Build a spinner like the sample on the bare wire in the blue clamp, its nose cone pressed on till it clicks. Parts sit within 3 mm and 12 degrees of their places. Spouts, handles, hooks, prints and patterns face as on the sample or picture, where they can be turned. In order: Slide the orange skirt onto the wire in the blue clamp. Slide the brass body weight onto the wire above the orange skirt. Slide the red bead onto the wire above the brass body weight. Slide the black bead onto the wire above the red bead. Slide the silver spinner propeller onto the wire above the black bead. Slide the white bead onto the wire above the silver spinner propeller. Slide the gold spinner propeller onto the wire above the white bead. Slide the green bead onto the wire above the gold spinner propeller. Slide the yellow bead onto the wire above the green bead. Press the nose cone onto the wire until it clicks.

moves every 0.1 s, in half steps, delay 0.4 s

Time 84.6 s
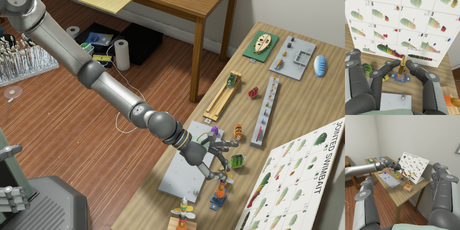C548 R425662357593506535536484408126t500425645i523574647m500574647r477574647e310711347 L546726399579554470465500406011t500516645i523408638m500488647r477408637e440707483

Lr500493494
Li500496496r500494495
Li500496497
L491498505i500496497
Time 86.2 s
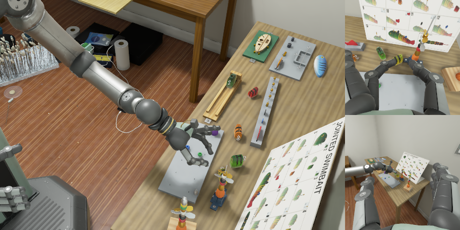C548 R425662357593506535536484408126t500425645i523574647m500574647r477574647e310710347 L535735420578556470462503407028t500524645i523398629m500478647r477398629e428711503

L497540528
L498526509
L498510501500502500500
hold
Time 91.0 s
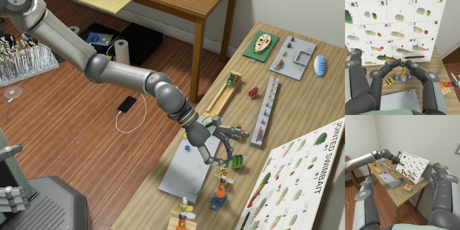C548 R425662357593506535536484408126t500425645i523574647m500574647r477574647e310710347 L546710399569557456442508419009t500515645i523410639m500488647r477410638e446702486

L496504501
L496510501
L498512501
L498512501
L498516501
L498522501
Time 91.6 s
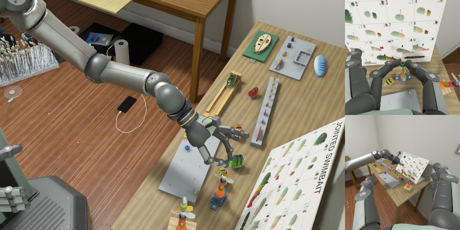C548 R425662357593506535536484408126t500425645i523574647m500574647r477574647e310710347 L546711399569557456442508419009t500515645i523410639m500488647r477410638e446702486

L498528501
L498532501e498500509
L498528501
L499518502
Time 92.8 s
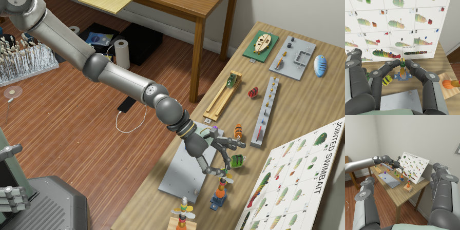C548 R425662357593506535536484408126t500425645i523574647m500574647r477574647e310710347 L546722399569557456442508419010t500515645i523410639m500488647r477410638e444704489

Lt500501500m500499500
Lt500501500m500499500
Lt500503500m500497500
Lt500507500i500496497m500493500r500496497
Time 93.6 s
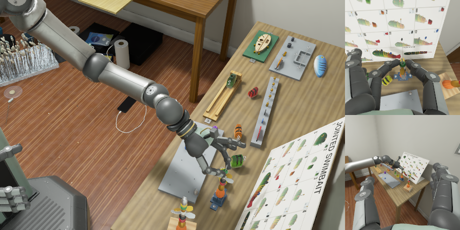C548 R425662357593506535536484408126t500425645i523574647m500574647r477574647e310710347 L546722399569557456442508419014t500517645i523410639m500486647r477410638e444704489

L495498503
L483494513i500498498r500498499
L467494525
L454500546
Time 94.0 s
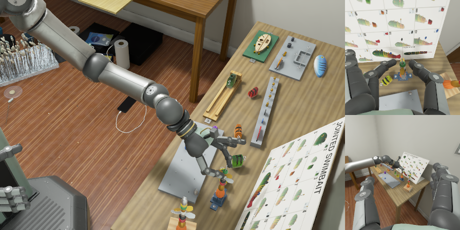C548 R425662357593506535536484408126t500425645i523574647m500574647r477574647e310710347 L546722399569557456442508419028t500523645i523400632m500478647r477401632e444704489

L449510565498498501500e459518563
L456526582498496501500e454516575
L467540592496494501500e451512578
L470548597496494501500
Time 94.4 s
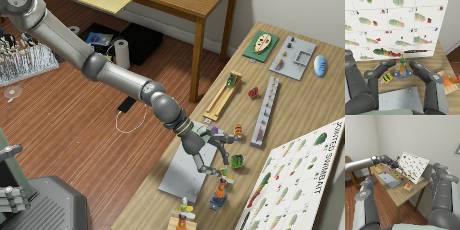C548 R426662357593506535536484408126t500425645i523574647m500574647r477574647e310710347 L542722402569557456442508419029t500524645i523398630m500478646r477397629e441705491

L472546597496492499500
L470544595496492501500
L470544595496492501500
L470544595496492501500e442488561
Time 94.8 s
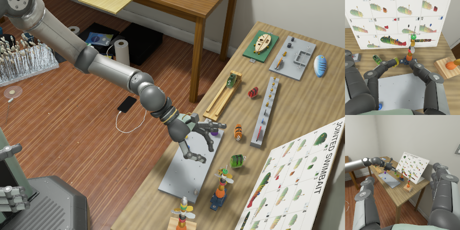C548 R425662357593506535536484408126t500425645i523574647m500574647r477574647e310711347 L533727418570557457444506417029t500524645i523397629m500478646r477398630e431709507

L472546595496492501500e443484559
L473548590496492501500e447486548
L475548577498492501500e451490534
L484544548498494499500
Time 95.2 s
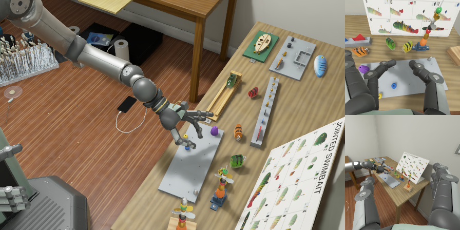C548 R425662357593506535536484408126t500425645i523574647m500574647r477574647e310711347 L527738439572556459449503414029t500524645i523397629m500478646r477398630e417709522

L493536521
L495522505
hold
hold
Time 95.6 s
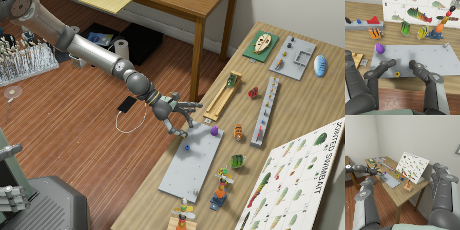C548 R425662357593506535536484408126t500425645i523574647m500574647r477574647e310710347 L521749460574556462454500411029t500524645i523397629m500478646r477398630e404706533

hold
L498510501
L500520500
L500526500
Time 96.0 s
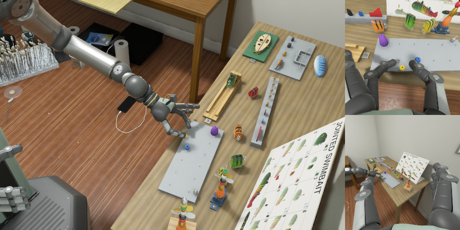C548 R426662357593506535536484408126t500425645i523574647m500574647r477574647e310710347 L520753461575555462455500411029t500524645i523397629m500478646r477398630e403706532

L498526501
L498522501
L498514501
L498506501
hold
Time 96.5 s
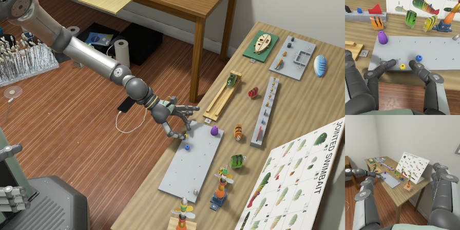C548 R426662357593506535536484408126t500425645i523574647m500574647r477574647e310710347 L521757461575555462455500411029t500524645i523397629m500478646r477398630e403707531

hold
Lt500498499m500501500
Lt500494500m500504500
Lt500495500
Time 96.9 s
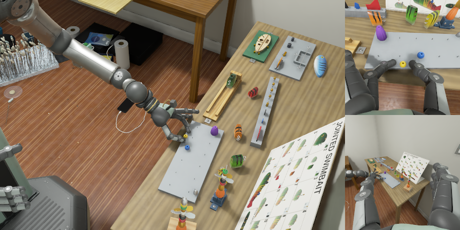C548 R425662357593506535536484408126t500425645i523574647m500574647r477574647e310710347 L521761461575555462455500411028t500524645i523397629m500478646r477398630e403708530

Lt500495500m500504500
Lt500494499m500504500
Lt500494499m500504500
Lt500493499m500504500
Lm500504500
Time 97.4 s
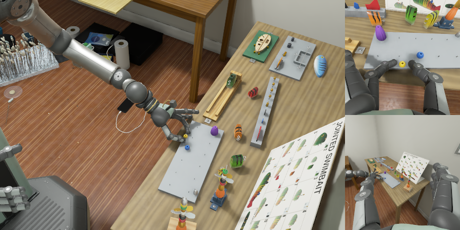C548 R425662357593506535536484408126t500425645i523574647m500574647r477574647e310710347 L520761461575555462455500411024t500522645i523397629m500481646r477398630e403708530

Lt500494499m500504500
Lt500494499m500504500
Lt500494499m500505500
Lt500496499i500501501m500503499
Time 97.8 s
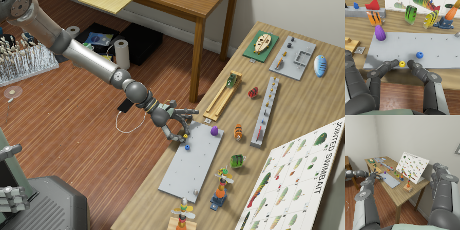C548 R425662357593506535536484408126t500425645i523574647m500574647r477574647e310710347 L520760461575555462455499411017t500519645i523397629m500485646r477398630e403708530

Lt500494498i500506505m500507497r500503502
Lr500506505
L499500504t500492497i500506505m500507497r500506505
L499488504i500506505r500504503
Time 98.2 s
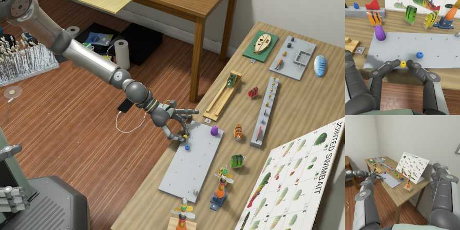C548 R425662357593506535536484408126t500425645i523574647m500574647r477574647e310710347 L520760461575554462455499411012t500517646i523397629m500488647r477398630e403708530

L501470502i500506505
L502444493t500495498i500506504m500505498e512488515
L505426482i500501500r500497498
L514422459500502500500t500496499i500498498r500496497
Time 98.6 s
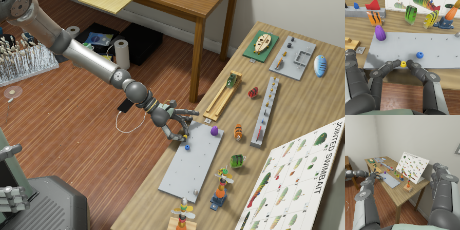C548 R425662357593506535536484408126t500425645i523574647m500574647r477574647e310710347 L520760461575555462455500411011t500517646i523403634m500489646r477405636e403708530

L525424437i500501500m500506498r500496497
L530430426500504500500
L531436421e565506456
L531436421500504500500
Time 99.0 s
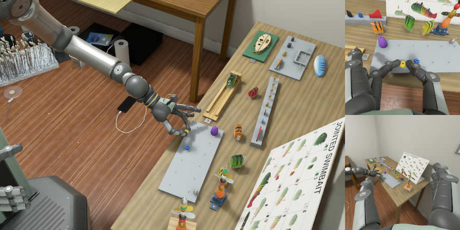C548 R425662357593506535536484408126t500425645i523574647m500574647r477574647e310710347 L522748459575555462455500411010t500516645i523409638m500488647r477408638e406707531

L531434421500506500500
L529436422500506500500
L531434421500506500500
L529438424e562490431
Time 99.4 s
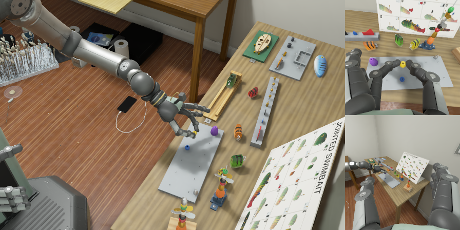C548 R426662357593506535536484408126t500425645i523574647m500574647r477574647e310710347 L528736444574555461453500412011t500516645i523410638m500488647r477407637e416708525

L531436421498504501500i500499500r500497498e561484428
L532438419498506501500e560480422
L531446417e556478423
L528468426500502500500
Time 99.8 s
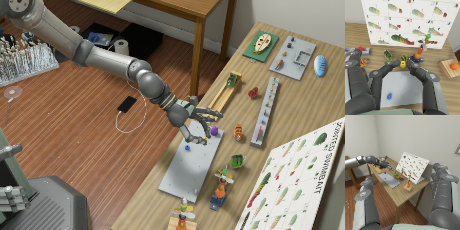C548 R426662357593506535536484408126t500425645i523574647m500574647r477574647e310710347 L536720425572555458449500414011t500516645i523410638m500488647r477407637e433708508

L524486436500502500500
L514508461
L505518482
L501514496
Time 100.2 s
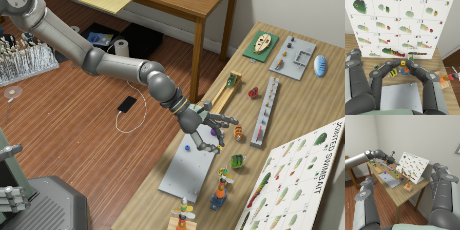C548 R426662357593506535536484408126t500425645i523574647m500574647r477574647e310710347 L542710409570555456447500415011t500516645i523409638m500488647r477405636e442704496

hold
hold
hold
hold
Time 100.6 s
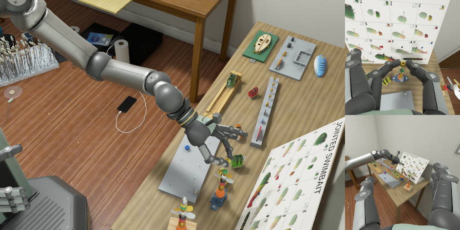C548 R425662357593506535536484408126t500425645i523574647m500574647r477574647e310711347 L546710399570556455446500416011t500516645i523409638m500488647r477404635e446702488

hold
L497500503
hold
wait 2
L498504501
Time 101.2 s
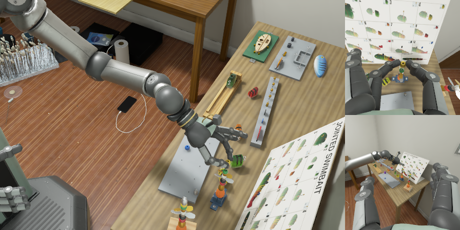C548 R425662357593506535536484408126t500425645i523574647m500574647r477574647e310711347 L546711399570555455446500416011t500516645i523409638m500488647r477404635e446702488

L498510501
L499514502
L501514502
L498518501
L498522501
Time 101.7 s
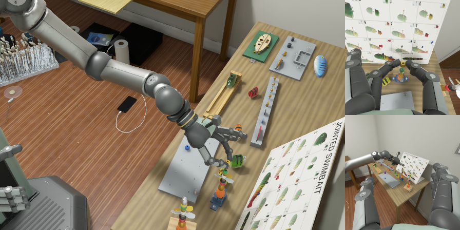C548 R425662357593506535536484408126t500425645i523574647m500574647r477574647e310711347 L546712399570555455446500416011t500516645i523409638m500488647r477404635e446702489

L499522502
L498518501
L498510501
hold
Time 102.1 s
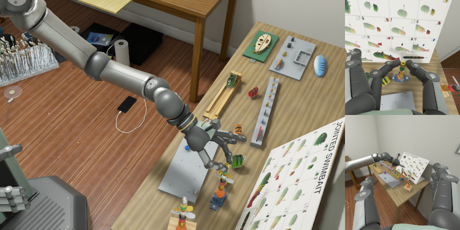C548 R425662357593506535536484408126t500425645i523574647m500574647r477574647e310711347 L546716399570555455446500416011t500516645i523409638m500488647r477404635e445703489

hold
hold
Lt500498499m500503499
Lt500499500m500501500
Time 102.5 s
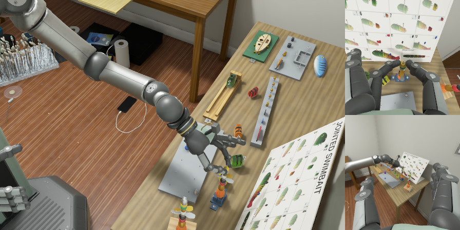C548 R425662357593506535536484408126t500425645i523574647m500574647r477574647e310711347 L546720399570555455446500416011t500516645i523409638m500488647r477404635e445703490

Lt500501500m500499500
Lt500501500
Lt500501500m500499500
Lt500502500m500499500
Lt500505500i500499499m500495500
Li500494496m500494500r500496497
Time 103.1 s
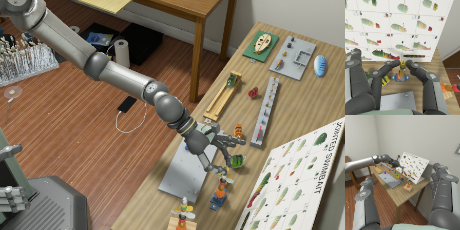C548 R425662357593506535536484408126t500425645i523574647m500574647r477574647e310711347 L546720399570555455446500416012t500517646i523409638m500487647r477404635e445703490

Lt500502500i500491493r500495496
Li500492493r500495495
Lt500500499r500496496
Li500493494r500496497
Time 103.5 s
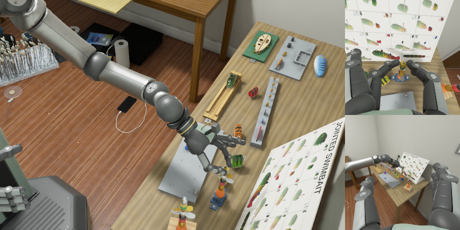C548 R425662357593506535536484408126t500425645i523574647m500574647r477574647e310711347 L546720399570555455446500416016t500519646i523409638m500485647r477404635e445703490

L489496505e501498510
L477494515i500496496
L465498522500502500500i500498498
L453506527
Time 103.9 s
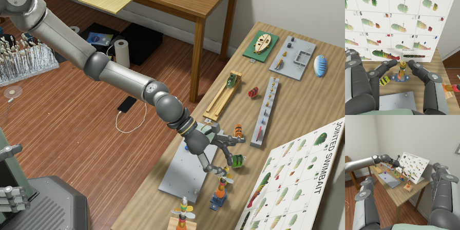C548 R425662357593506535536484408126t500425645i523574647m500574647r477574647e310711347 L546719399570555455446500416023t500521646i523403634m500481647r477402633e445703490

L452530521500504500500
L459558509500506500500e472512533
L465580499500508500500e476510525
L466590497500508500500e474512519
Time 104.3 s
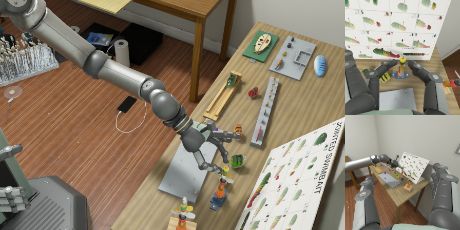C548 R426662357593506535536484408126t500425645i523574647m500574647r477574647e310711347 L542719402570555455446500416024t500521645i523398630m500481647r477398629e442704494

L466590499500508500500e476512513
L473580499500508500500
L479566499500506500500
L489548499500504500500
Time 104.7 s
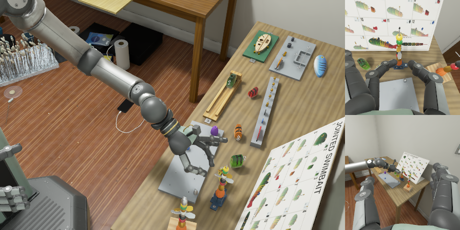C548 R425662357593506535536484408126t500425645i523574647m500574647r477574647e310710347 L533731404568556452442500418024t500521645i523397629m500481647r477397629e436708501

L496528501
L498510501
hold
hold
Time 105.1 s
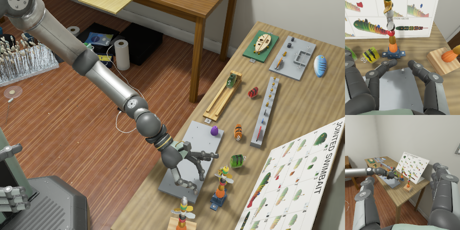C548 R425662357593506535536484408126t500425645i523574647m500574647r477574647e310710347 L527748403565556448438499422024t500521645i523397629m500481647r477397629e431710502

hold
L498508501
L498518501
L498522501
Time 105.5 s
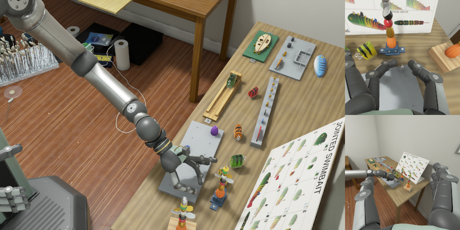C548 R425662357593506535536484408126t500425645i523574647m500574647r477574647e310710347 L527752403564556448437500422024t500521645i523397629m500481647r477397629e430710502

L501518502
hold
L498502501
hold
hold
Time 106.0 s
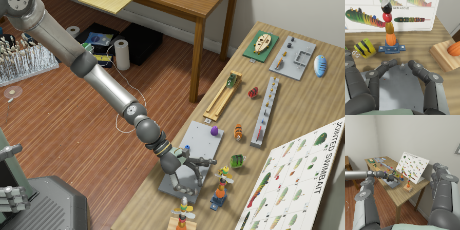C548 R425662357593506535536484408126t500425645i523574647m500574647r477574647e310710347 L527756403564556448437500422024t500521645i523397629m500481647r477397629e430711501

Lt500499500m500503499
Lt500495500m500506499
Lm500505500
Lt500495500m500504500
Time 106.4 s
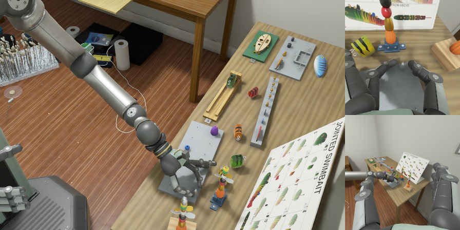C548 R425662357593506535536484408126t500425645i523574647m500574647r477574647e310710347 L527757403564556448437500422024t500521645i523397629m500481647r477397629e430711500

Lt500495500m500504500
Lt500495500m500505500
Lt500495500m500505500
Lt500495500m500505500
Lt500495500m500505500
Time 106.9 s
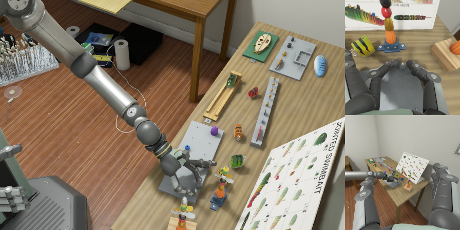C548 R425662357593506535536484408126t500425645i523574647m500574647r477574647e310710347 L527757403564556448437500422014t500517645i523397629m500486647r477397629e430711500

Lt500495500m500505500
Lt500497498i500501501m500506497r500501501
L499498502t500491496i500505505m500515492r500505504
L499496502t500490494i500506505m500518490r500506505
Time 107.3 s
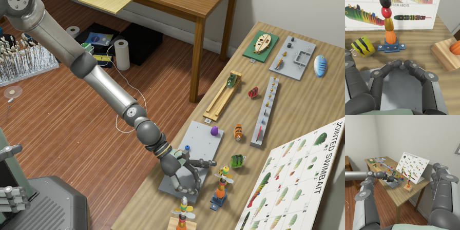C548 R425662357593506535536484408126t500425645i523574647m500574647r477574647e310710347 L527757403564556448437500422004t500512645i523397629m500491647r477397629e430711500

L498484501t500489495i500506505m500516492r500506505
L498468501i500506505r500506505e510494508
L501448502i500506505r500506505
L502430501i500507505r500507505
